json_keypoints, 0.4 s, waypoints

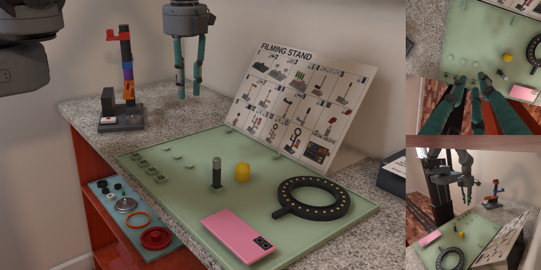R 460 -78 1099, 0 0 -100, 85 -53 0, 32. Camera -2 -810 1386, 52 74 -43, 82 -57 -1
{"arm": {"points": [460.3, -78.0, 1219.1, 438.1, -63.9, 1099.2, 482.0, -91.1, 1099.0]}}

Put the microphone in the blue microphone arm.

{"arm": {"points": [451.8, -212.9, 1119.5, 429.7, -199.3, 999.5, 474.1, -225.7, 999.5]}}
